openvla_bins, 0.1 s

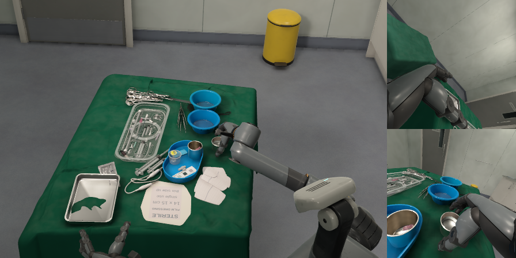R 94 52 1882, -41 59 69, 11 -72 68, 79, tips 17 -1 124, 28 94 125, 6 94 125, -17 95 121. L -231 268 1351, -11 -66 74, 96 -26 -8, 96, tips 17 13 122, 29 -106 123, 6 -107 125, -18 -107 121. Camera 1249, 3 -78 -63

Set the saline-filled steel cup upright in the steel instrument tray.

128 128 128 128 128 128 204 128 130 128 128 126 128 128 125 128 128 126 128 128 128 128 128 128 128 255 128 128 128 128 128 128 128 128 128 128 128 128
